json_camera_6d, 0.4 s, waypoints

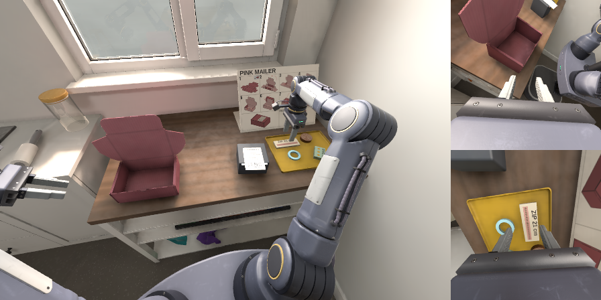R 286 -72 773, 2 71 70, -13 -69 71, 58. L -472 113 492, 70 29 65, 51 43 -75, 42. Base. Head -18 47. Camera 1356, 0 -68 -73
{"right": {"position": [0.286, -0.072, 0.773], "rotation": [-0.992, 0.103, -0.075, -0.126, -0.694, 0.709], "gripper": 0.058}, "left": {"position": [-0.472, 0.113, 0.492], "rotation": [0.493, -0.856, -0.154, 0.510, 0.428, -0.746], "gripper": 0.042}, "base": [0.000, 0.000, 0.000], "head": [-0.314, 0.819]}

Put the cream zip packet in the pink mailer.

{"right": {"position": [0.294, -0.080, 0.779], "rotation": [-0.987, 0.116, -0.111, -0.161, -0.719, 0.676], "gripper": 0.058}, "left": {"position": [-0.472, 0.113, 0.492], "rotation": [0.493, -0.856, -0.154, 0.511, 0.428, -0.746], "gripper": 0.042}, "base": [0.000, 0.000, 0.000], "head": [-0.311, 0.819]}
